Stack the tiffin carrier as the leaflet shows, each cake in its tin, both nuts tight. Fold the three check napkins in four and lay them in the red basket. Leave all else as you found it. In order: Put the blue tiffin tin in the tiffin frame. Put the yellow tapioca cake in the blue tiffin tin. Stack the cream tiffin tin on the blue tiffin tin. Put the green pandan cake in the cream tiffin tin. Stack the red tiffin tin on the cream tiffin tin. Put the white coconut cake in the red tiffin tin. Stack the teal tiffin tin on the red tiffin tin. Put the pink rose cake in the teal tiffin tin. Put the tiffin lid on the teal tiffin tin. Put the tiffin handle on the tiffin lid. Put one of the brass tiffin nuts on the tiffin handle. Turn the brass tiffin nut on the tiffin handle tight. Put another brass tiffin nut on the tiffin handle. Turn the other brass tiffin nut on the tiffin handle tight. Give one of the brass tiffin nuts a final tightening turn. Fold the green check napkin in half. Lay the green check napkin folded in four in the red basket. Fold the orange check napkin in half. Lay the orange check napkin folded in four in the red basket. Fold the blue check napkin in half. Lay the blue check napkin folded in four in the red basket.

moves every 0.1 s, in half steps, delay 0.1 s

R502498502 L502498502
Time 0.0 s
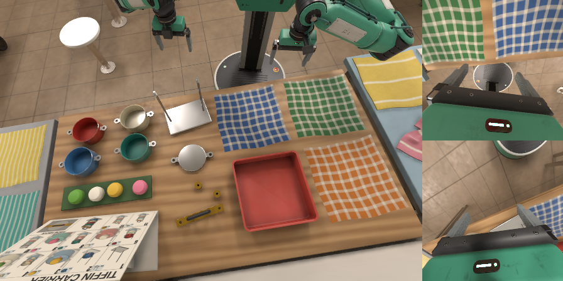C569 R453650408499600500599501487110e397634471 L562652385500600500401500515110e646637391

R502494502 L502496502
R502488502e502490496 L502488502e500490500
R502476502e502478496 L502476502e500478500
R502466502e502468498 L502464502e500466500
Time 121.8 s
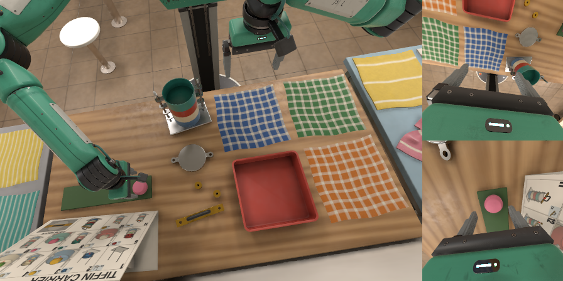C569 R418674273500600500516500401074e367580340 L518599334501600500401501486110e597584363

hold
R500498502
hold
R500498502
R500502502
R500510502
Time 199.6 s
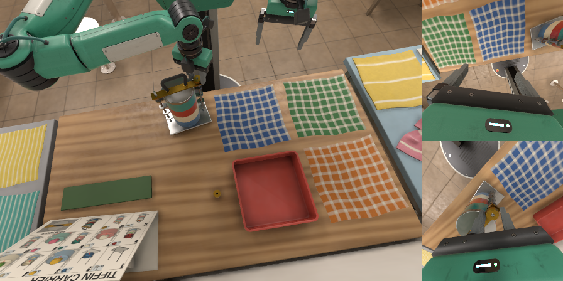C569 R478637357500600500593500464035e390579330 L541612367500600500403500523110e628575395

hold
R498500502500502500496
hold
hold
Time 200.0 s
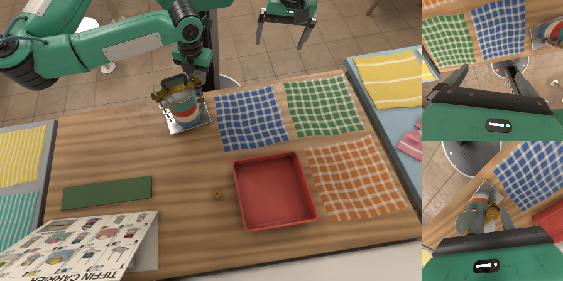C569 R478637357500600500594500465031e390579330 L541612367500600500403500523110e628575395

R498498502500500500496
hold
R498498502500500500496
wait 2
R498498502500506500500
R498498502500542500500
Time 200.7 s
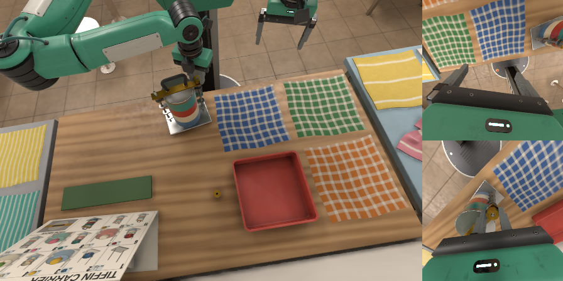C569 R478637357500600500593500464028e390579330 L541612367500600500403500523110e628575395

R498498502500580500500
R498498502500600500500
R498498502500606500500
R498498502500606500500e502506502
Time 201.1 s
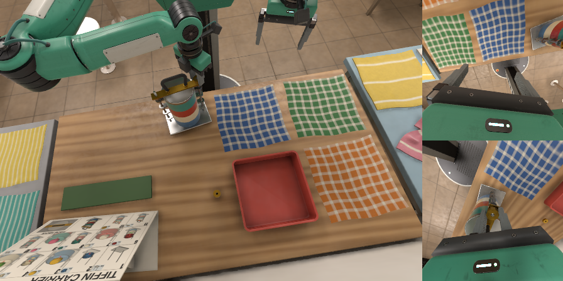C569 R478637357500600500560500420028e389582330 L541612366500600500403500523110e628575395

R498498502500604500500
R498498502500604500500
R498498502500606500500
R498498502502606500500e500508502
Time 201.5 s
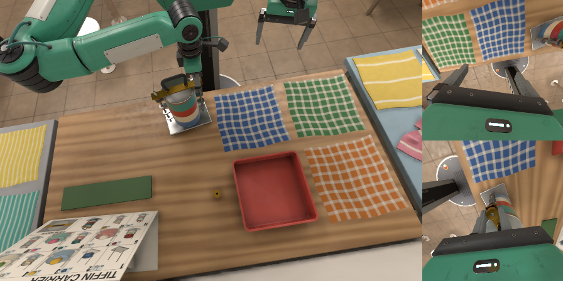C569 R478637357500600500480500402027e389584330 L541612367500600500403500523110e628575395

R498498502502598500500
R498498502500562500500
R498498502500526500500
hold
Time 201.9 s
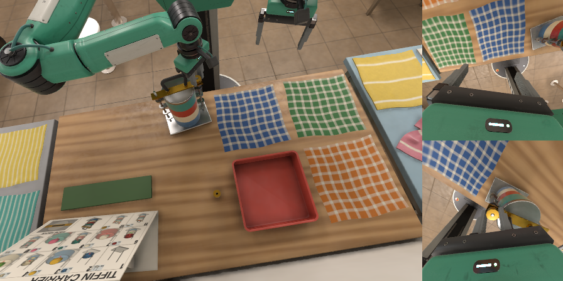C569 R478637357500600500438500422027e389585330 L541612367500600500403500523110e628575395

hold
R498498502500498500515
R498498502500498500508
hold
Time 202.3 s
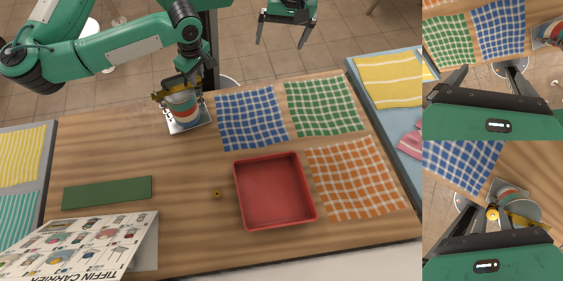C569 R478637357500600500438500422043e389584330 L541612367500600500403500523110e628575395

hold
R500498502500494500500
R500498502500458500500
R498498502500416500500
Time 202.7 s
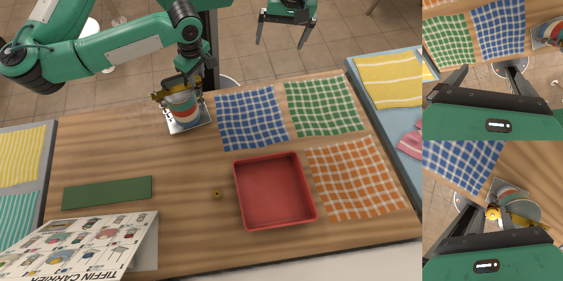C569 R478637357500600500441500419035e389584330 L541612367500600500403500523110e628575395

R498498502498394498500
R498500502498392498500
R498500502500392500500
R498498502500392500500e498482498
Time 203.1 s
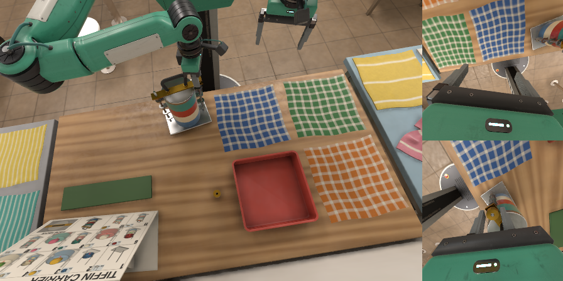C569 R478637357500600500521500402035e389583330 L541612367500600500403500523110e628575395

R500498502500392500500
R498498502500390498500
R498500502500392498500
R498498502500398500500
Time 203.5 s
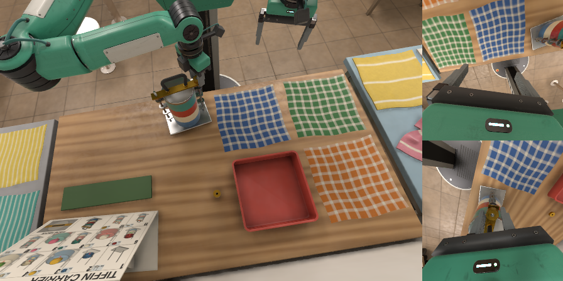C569 R478637357500600500578500438035e389580330 L542612367500600500403500523110e628575395

R498498502500436500500
R498498502500474500500
hold
hold
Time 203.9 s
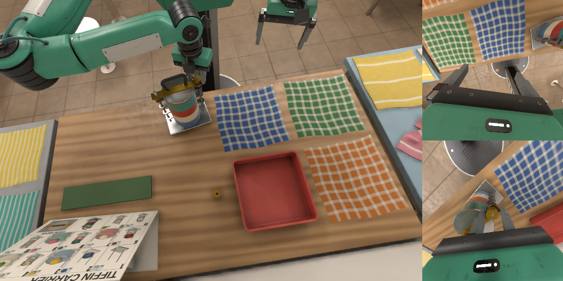C569 R478637357500600500596500472035e390579330 L541612367500600500403500523110e628575395

R498498502500502500496
hold
R500498502500500500496
hold
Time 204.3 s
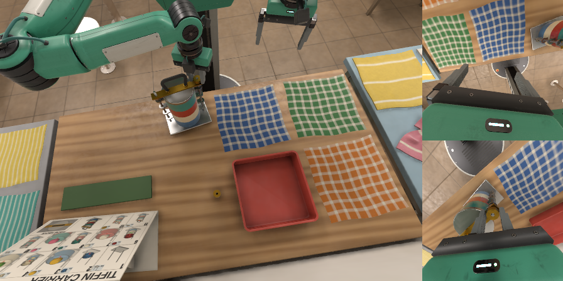C569 R478637357500600500596500471028e390579330 L541612367500600500403500523110e628575395

R498498502498500500496
hold
R498498502500506500496
R498498502500542500500
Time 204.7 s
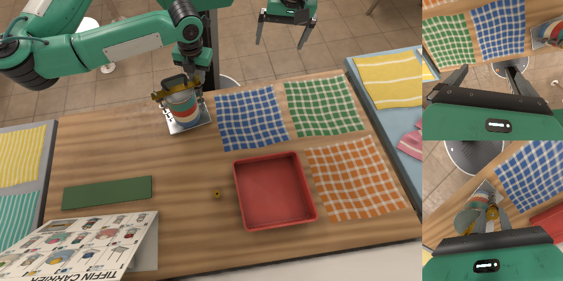C569 R478637357500600500596500471028e390579330 L541612367500600500403500523110e628575395

R498498502500580500500
R498498502500600500500e500508502
R498498502500600500500
R498498502500578500500
